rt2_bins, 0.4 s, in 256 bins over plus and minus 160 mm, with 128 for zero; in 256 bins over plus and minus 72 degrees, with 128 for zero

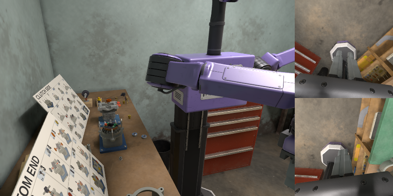R 577 -126 204, 0 0 -100, 25 -97 0, 0. L 420 331 317, 0 0 -100, 48 -88 0, 13. Base. Camera 799 -532 534, -90 26 -34, 28 96 -1

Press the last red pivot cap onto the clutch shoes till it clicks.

0 127 127 128 128 128 128 255 129 127 128 128 128 128 220 128 128 120
